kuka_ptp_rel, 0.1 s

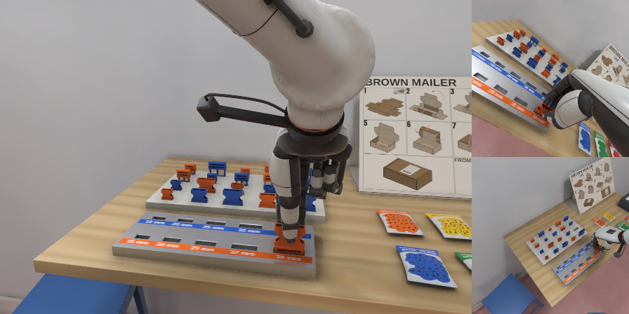R joints 55 7 114 34 47 -91, 465 -371 65, 3 -1 -100, 99 -12 3, 8, tips 21 51 176, 34 80 178, 8 81 178, -14 61 79, -31 59 72. Torso joints 345. Base. Camera 3 -318 318, 95 7 -30, 7 -100 -1

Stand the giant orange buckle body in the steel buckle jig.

PTP_REL {A1 0.05, A2 0.19, A3 0.10, A4 0.33, A5 -0.20, A6 -0.33}
GRIP(0.0)
